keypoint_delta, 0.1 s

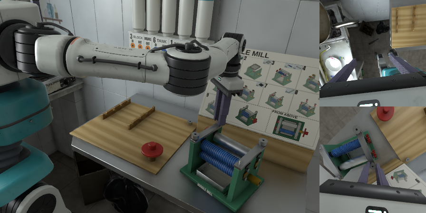R 217 408 672, 0 100 0, -21 0 98, 22. L -524 172 958, 0 100 0, 87 0 -49, 128. Base. Camera 578, 1 47 88, 100 -2 0

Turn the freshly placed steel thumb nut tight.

R500500500485500509515500491 L500500500 B500500500
